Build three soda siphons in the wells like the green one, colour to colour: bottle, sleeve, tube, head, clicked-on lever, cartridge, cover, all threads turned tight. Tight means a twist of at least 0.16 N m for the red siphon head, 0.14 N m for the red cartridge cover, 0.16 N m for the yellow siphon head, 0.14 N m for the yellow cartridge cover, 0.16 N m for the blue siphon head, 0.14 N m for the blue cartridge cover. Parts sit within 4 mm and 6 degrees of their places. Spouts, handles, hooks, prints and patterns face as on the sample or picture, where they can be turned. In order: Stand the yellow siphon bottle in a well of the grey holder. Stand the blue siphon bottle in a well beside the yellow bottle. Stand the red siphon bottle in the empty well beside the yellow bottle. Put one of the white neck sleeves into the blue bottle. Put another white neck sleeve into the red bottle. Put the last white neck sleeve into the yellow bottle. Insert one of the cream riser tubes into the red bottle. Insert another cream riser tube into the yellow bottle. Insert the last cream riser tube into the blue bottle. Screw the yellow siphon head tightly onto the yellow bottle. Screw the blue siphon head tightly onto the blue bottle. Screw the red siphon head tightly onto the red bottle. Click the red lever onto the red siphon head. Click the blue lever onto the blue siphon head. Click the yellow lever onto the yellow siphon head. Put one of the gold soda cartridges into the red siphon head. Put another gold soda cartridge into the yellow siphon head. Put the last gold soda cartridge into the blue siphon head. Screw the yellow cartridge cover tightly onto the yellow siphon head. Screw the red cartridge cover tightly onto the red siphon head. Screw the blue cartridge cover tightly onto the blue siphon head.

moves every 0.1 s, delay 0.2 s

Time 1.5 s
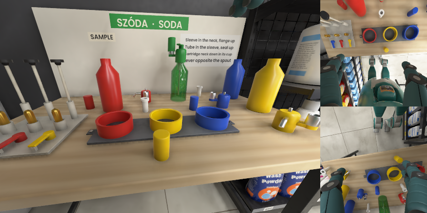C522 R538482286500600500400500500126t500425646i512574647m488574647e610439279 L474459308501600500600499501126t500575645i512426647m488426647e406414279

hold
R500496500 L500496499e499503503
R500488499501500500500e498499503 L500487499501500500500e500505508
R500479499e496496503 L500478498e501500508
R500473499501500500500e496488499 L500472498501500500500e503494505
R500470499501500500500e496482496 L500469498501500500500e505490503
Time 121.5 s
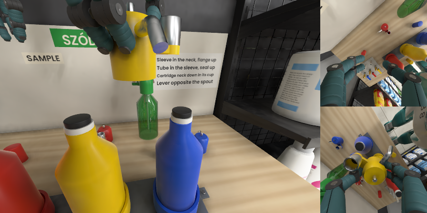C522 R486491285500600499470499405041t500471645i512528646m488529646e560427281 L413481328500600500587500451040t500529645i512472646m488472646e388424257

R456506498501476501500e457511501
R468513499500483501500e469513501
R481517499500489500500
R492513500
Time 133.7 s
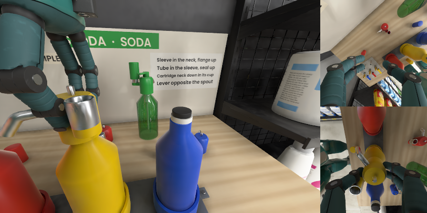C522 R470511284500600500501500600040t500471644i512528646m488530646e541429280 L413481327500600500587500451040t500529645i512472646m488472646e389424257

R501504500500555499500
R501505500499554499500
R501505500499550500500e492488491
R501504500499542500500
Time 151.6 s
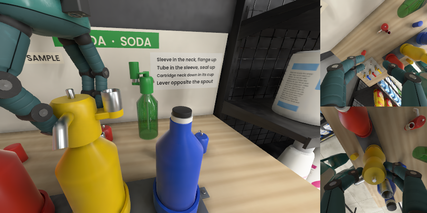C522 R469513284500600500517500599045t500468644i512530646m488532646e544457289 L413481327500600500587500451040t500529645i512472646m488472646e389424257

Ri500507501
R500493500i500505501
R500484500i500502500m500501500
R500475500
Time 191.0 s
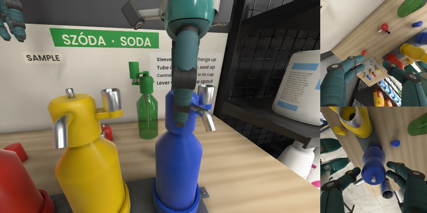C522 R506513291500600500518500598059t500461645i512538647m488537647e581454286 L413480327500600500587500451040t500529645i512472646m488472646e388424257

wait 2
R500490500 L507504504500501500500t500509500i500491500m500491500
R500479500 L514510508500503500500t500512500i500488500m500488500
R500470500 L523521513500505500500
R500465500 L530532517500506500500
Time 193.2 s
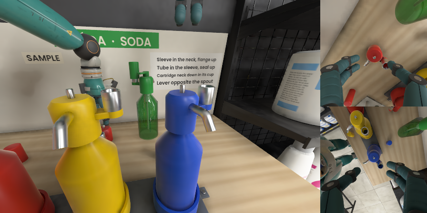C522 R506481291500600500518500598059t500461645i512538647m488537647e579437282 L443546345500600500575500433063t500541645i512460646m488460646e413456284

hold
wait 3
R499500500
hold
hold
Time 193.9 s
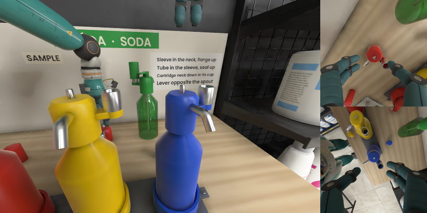C522 R506481291500600500518500598059t500461645i512538647m488537647e579437282 L443546344500600500575500433063t500541645i512460646m488460646e413456284

hold
L502509500500498500500
L504518501500496499500
L503524500
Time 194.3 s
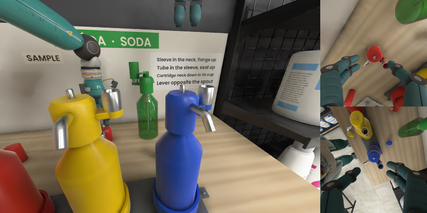C522 R506481291500600500518500598059t500461645i512538647m488537647e579437282 L444547345500600500575500434063t500541645i512460646m488460646e413457284

L501523500
L500523500
L500522500t500496500i500504500m500504500
L500515500t500488500i500512500m500512500
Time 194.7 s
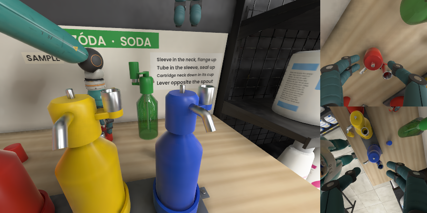C522 R506481291500600500518500598059t500461645i512538647m488537647e579437282 L444557345500600500577500436063t500541645i512460646m488460646e415464285

L500507500t500488500m500512500
Lt500497500i500503500m500503500
Lt500487497i500510498m500510498
Lt500475491i500518495m500519495
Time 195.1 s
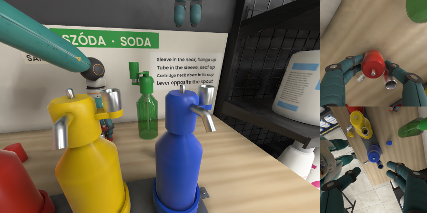C522 R506481291500600500518500598059t500461645i512538647m488537647e579437282 L444561345500600500577500436046t500532645i512469646m488469647e416466286

Lt500467486i500526492m500526492
Lt500469487
Lt500468487i500526492m500527491
Lt500469487
Lt500470488i500525492m500527492
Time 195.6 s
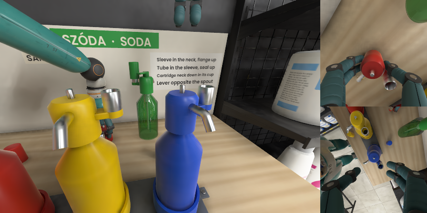C522 R506481291500600500518500598059t500461645i512538647m488537647e579437282 L444561345500600500577500436040t500529644i512471646m488470646e416466286

Lm500526492
hold
L500499500
L500490500
L500479500
L499466500500498500500
L499457498500496500500
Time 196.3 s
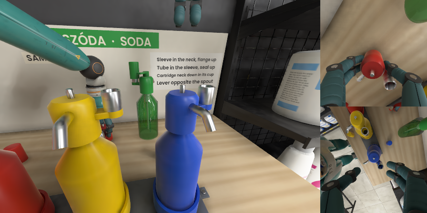C522 R506481291500600500518500598059t500461645i512538647m488537647e579437282 L444557345500600500577500436040t500529644i512471646m488470646e414463285

L497451497500492500500e491465493
L495451494500487500500e491464491
L493451492500482500500t500471489i500524493
R500500500 L491451489499476500500
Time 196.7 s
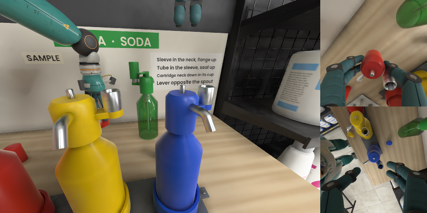C522 R506481291500600500518500598059t500461645i512538647m488537647e579437282 L443535343500600501586500449040t500529644i512471646m488470646e410450282

R500500500 L488453486499470500500
L486455485500464500500
L485459483500460500500e486468479
L483463481499457500500e488469478
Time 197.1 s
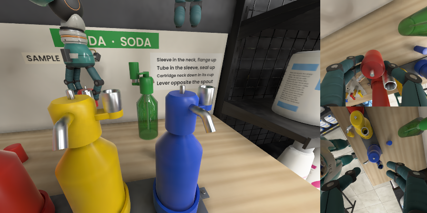C522 R506481291500600500518500598059t500461645i512538647m488537647e579437282 L438517338501600501599500486040t500529644i512471646m488470646e403436275

L483468481499456500500e488474478
L483470481499455500500
L483473480499455500500m500525492
L483475480500455501500e481490477
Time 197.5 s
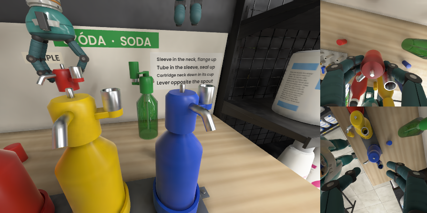C522 R506481291500600500518500598059t500461645i512538647m488537647e579437282 L431502329501600501588499548040t500529644i512471646m488470646e398424265

L483475481500456501500e483491479
L484476482499457500500e483495480
L486482484499461500500e485498482
L488487487500469500500e489497485
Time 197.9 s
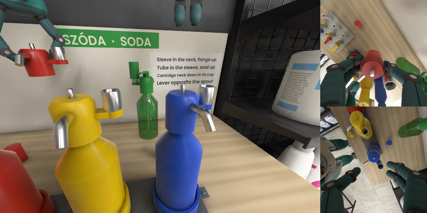C522 R506481291500600500518500598059t500461645i512538647m488537647e579437282 L424492321500600500540499592040t500529644i512471646m488470646e390420255

L493494492500481500500
L498499497499492500500
hold
hold
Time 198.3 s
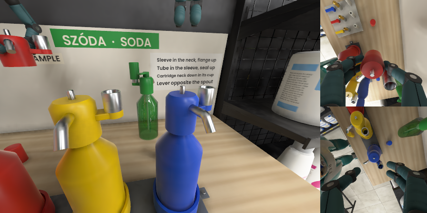C522 R506481291500600500518500598059t500461645i512538647m488537647e579437282 L420489317501600500510500600040t500529644i512471646m488470646e387420251

hold
hold
B500499500
B497496503
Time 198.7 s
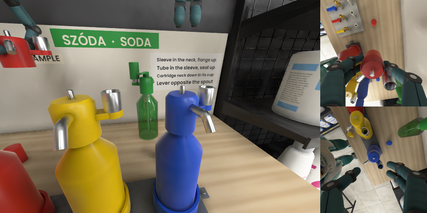C522 R506481291500600500518500598059t500461645i512538647m488537647e579437282 L420489317500600500510500600040t500529644i512471646m488470646e387420251

L500500500 B493490507
B487483512
B482477516
L502498498501500501500 B478472520
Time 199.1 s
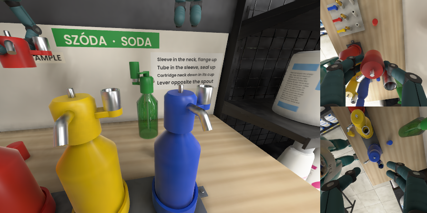C522 R506481291500600500518500598059t500461645i512538647m488537647e580437281 L420490317501600499510501600040t500529644i512471646m488470646e388419251

B476468523
B474466525
L501499500 B474465526
B474466525
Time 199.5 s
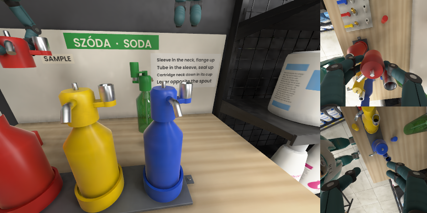C522 R506481291500600500518500598059t500461645i512538647m488537647e579437282 L420489317500600500510500600040t500529644i512471646m488470646e387419251

B476468523
B479472520
B483477516
B487483512
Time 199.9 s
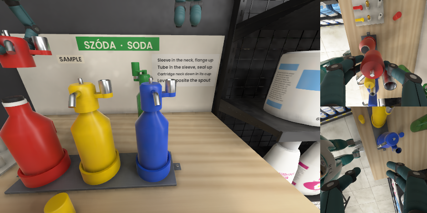C522 R506481291500600500518500598059t500461645i512538647m488537647e579437282 L420489317500600500510500600040t500529644i512471646m488470646e387419251

B492490508
hold
hold
hold
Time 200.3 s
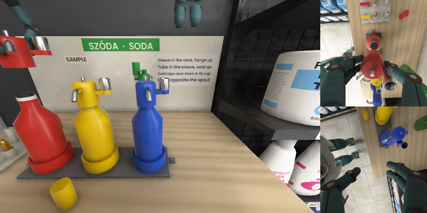C522 R506481291500600500518500598059t500461645i512538647m488537647e579437282 L420489317500600500510500600040t500529644i512471646m488470646e387419251

hold
hold
hold
Lt500472490
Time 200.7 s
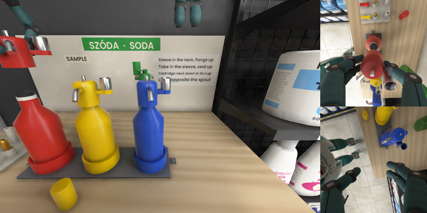C522 R506481291500600500518500598059t500461645i512538647m488537647e579437282 L420489317500600500510500600040t500529644i512471646m488470646e387419251

hold
hold
hold
L500506500
L500513501
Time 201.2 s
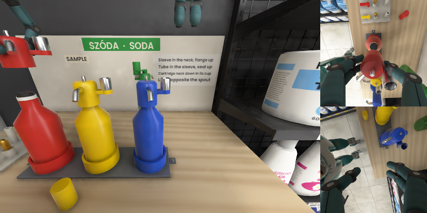C522 R506481291500600500518500598059t500461645i512538647m488537647e579437282 L420489317500600500510500600041t500529645i512471646m488471646e387419251

L500517501
L501515501
L500510500
L500504499
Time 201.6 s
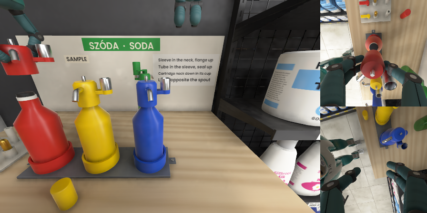C522 R506481291500600500518500598059t500461645i512538647m488537647e579437282 L420495318500600500510500600041t500529645i512472646m488471646e387421252

hold
L500500500
hold
hold
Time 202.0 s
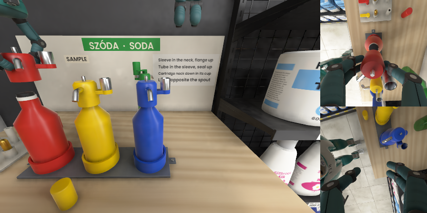C522 R506481291500600500518500598059t500461645i512538647m488537647e579437282 L420497318500600500510500600041t500529645i512472646m488471646e387422253

L494506501500499500500
L489513501500498500500e491511500
L488517501500498500500e492512501
L491518500e495510500
L496515501
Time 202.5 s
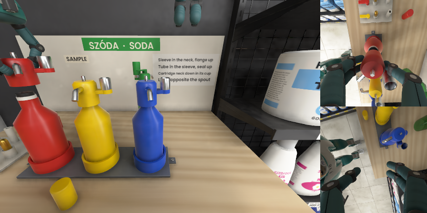C522 R506481291500600499518501598059t500461645i512538647m488537647e579437282 L417501318500600500508500600041t500529645i512472646m488471646e384424253

L499515500
L499517499
L499512501
L499506501
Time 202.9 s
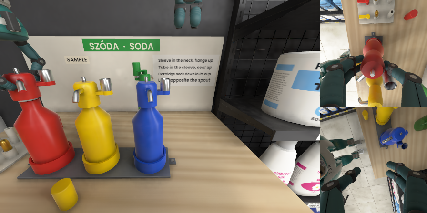C522 R506482291500600500518500598059t500461645i512538647m488537647e579437282 L415509318500600500508500600041t500529645i512472646m488471646e384428254

L500503500
L500503500
hold
hold
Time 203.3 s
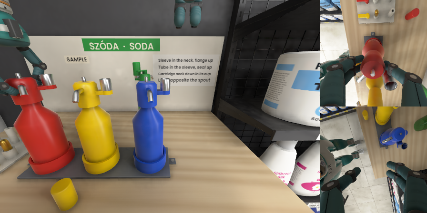C522 R506482291500600500518500598059t500461645i512538647m488537647e579437282 L415510318500600500508500600040t500529645i512472646m488471646e384429254

hold
L500503500500517500500
L501503500500535500500
L501503500500545500500
L500503499500549500500e498503500
L500503499500551500500
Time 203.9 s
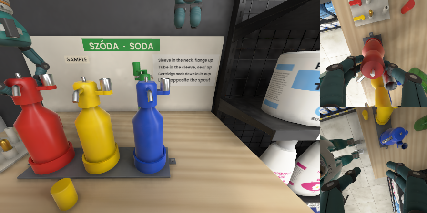C522 R506482291500600500518500598059t500461645i512538647m488537647e579437282 L415510319500600501539500592040t500529645i512472646m488471646e383430255

L500503499500552500500
L500503498500551500500
L500503498499552500500
L500503498499552500500e498504500
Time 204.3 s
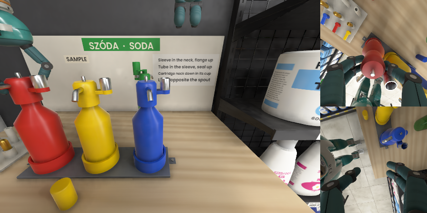C522 R506481291500600500518500598059t500461645i512538647m488537647e579437282 L416510318500600501594500533040t500529645i512472646m488471646e381432254

L499503499500552500500
L499503498500552500500
L499503498499551500500
L499503498499552500500e498504500
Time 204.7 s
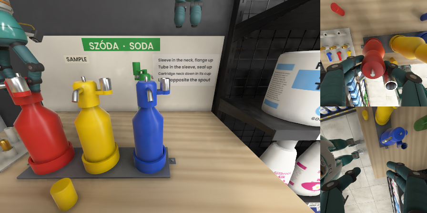C522 R506482291500600500518500598059t500461645i512538647m488537647e579437282 L416510318500600501595501467040t500529645i512472646m488471646e380434254

L498503499499551500500
L498503499499546500500
L498503499499539500500
L498503499499524500500
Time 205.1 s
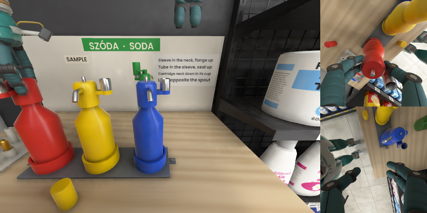C522 R506482291500600500518500598059t500461645i512538647m488537647e579437282 L416510318500600501548501412040t500529645i512472646m488471646e379436254

hold
L499503499500502500500t500473491i500523493m500524493
hold
hold
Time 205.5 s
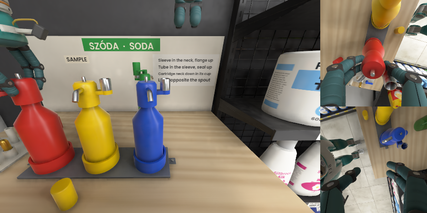C522 R506482291500600500518500598059t500461645i512538647m488537647e579437282 L416510318500600501522501402040t500529645i512472646m488471646e379437254

L499501500499500500500t500479494i500517495m500518495
L499500500t500493499i500506499m500506499
L499500500t500501500i500499500m500499500
L499498500
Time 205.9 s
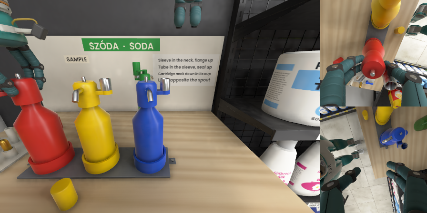C522 R506482291500600500518500598059t500461645i512538647m488537647e579437282 L416510318500600501521501402041t500530645i512472646m488471646e379437254

L499488500t500501500i500498500m500498500
L500477500500499500500t500502500i500498500m500498500e501490495
L500472500500491500500t500507500i500492500m500492500e503486495
L500475500500480500500t500508500i500492500m500493500
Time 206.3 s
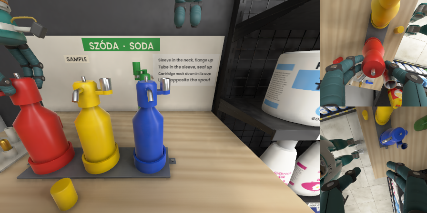C522 R506481291500600500518500598059t500461645i512538647m488537647e579437282 L415505318500600501522500402047t500533645i512469646m488468646e379435253

L500484500500465500500t500506500
L500493501500454500500
L499500500500450500500
L500500500500449500500e503493499
